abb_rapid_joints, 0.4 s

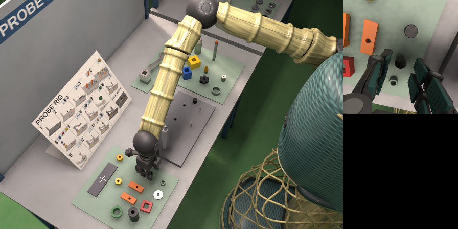R joints 107 -3 55 93 110 56 -85, 641 231 69, -1 -1 -100, -20 -98 1, 40. Torso joints 748. Base. Camera 401 727 1281, 16 -53 -83, -95 -31 1
MoveAbsJ [107.3,-3.0,55.5,92.9,109.8,55.8,-84.6], vmax, fine, tool0;
g_MoveTo 39.6;
Set_torso [747.6];
Set_base [0.0,0.0,0.0];

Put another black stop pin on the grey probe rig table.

MoveAbsJ [106.5,-3.3,54.9,92.6,109.1,55.2,-84.3], vmax, fine, tool0;
Set_base [-0.1,0.0,0.0];
